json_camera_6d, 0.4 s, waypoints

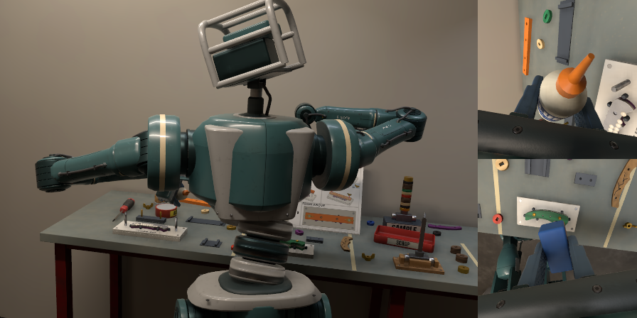R 187 68 1460, -5 97 22, 98 1 19, 30. L -199 128 1588, 19 48 85, -31 85 -42, 40. Base. Camera 1388, 5 -98 -21
{"right": {"position": [0.187, 0.068, 1.460], "rotation": [-0.184, -0.225, 0.957, 0.981, 0.010, 0.192], "gripper": 0.030}, "left": {"position": [-0.199, 0.128, 1.588], "rotation": [0.931, 0.191, -0.310, -0.313, 0.854, -0.416], "gripper": 0.040}, "base": [0.000, 0.000, 0.000]}

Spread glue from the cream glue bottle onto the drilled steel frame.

{"right": {"position": [0.187, 0.068, 1.460], "rotation": [-0.184, -0.226, 0.957, 0.981, 0.010, 0.192], "gripper": 0.021}, "left": {"position": [-0.244, 0.126, 1.567], "rotation": [0.499, 0.722, -0.480, -0.854, 0.504, -0.130], "gripper": 0.037}, "base": [0.000, 0.000, 0.000]}
